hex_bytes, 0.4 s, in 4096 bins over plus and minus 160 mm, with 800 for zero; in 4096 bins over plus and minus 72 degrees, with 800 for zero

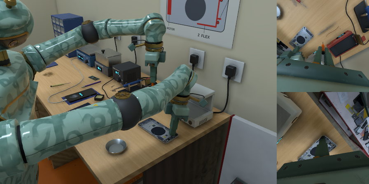R 114 513 668, -15 98 -12, 13 -10 -99, 0. L 53 371 832, 0 100 0, 25 0 97, 10. Base. Camera 529, -1 46 89, 100 2 0

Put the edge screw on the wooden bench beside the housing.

7F08097D0800800800FDB800800800800800800FFF800800800
